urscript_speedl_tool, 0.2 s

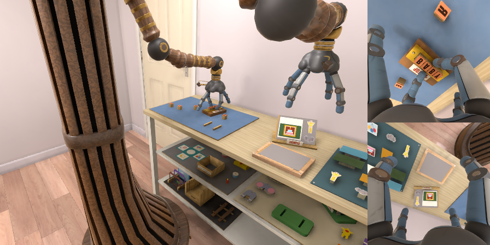R 478 254 763, 0 100 0, -43 0 91, 195, tips 0 -110 179, 109 0 179, 0 109 179, -109 0 179. L 201 487 1328, -1 100 0, -54 0 84, 34, tips 0 29 178, 132 0 168, 0 -25 178, -134 0 167. Base. Camera 539, 0 42 91, 100 1 0

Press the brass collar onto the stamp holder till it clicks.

speedl(in_tool([0.000, 0.000, 0.000, 0.00, 0.00, 0.00]), a=5) # right
rq_move(0) # right
set_thumb([0.000, 0.000, 0.000]) # right
set_index([0.000, 0.000, 0.000]) # right
set_middle([0.000, 0.000, 0.000]) # right
set_ring([0.000, 0.000, 0.000]) # right
speedl(in_tool([0.000, 0.000, 0.000, 0.00, 0.00, 0.00]), a=5) # left
rq_move(190) # left
set_thumb([0.000, 0.008, 0.002]) # left
set_index([0.035, 0.000, -0.027]) # left
set_middle([0.003, -0.005, 0.000]) # left
set_ring([-0.020, 0.000, -0.016]) # left
set_base([0.000, 0.000, 0.00])
